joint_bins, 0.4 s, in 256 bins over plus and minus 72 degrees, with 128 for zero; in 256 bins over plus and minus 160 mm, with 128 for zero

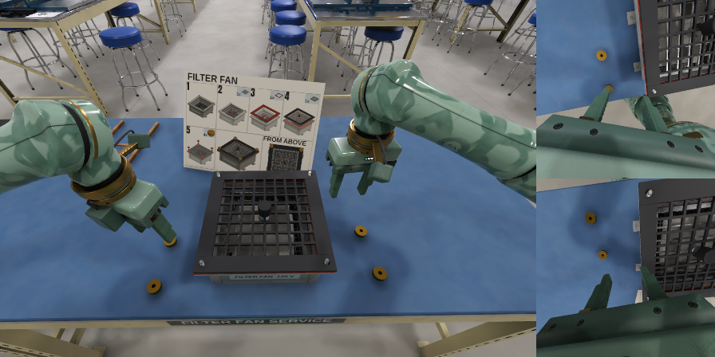R joints 80 37 -68 106 127 -131 -75, 469 -164 185, 1 1 -100, -14 99 1, 51. L joints 73 55 -62 132 126 -122 93, 372 200 187, 5 -11 -99, -38 -92 8, 54. Torso joints 333. Base. Head 0 46. Camera 149 0 550, 69 0 -72, 0 -100 0

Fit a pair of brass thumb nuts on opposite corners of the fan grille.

104 138 148 128 118 122 64 117 114 137 121 132 109 136 158 117 129 128 128 128 128 128
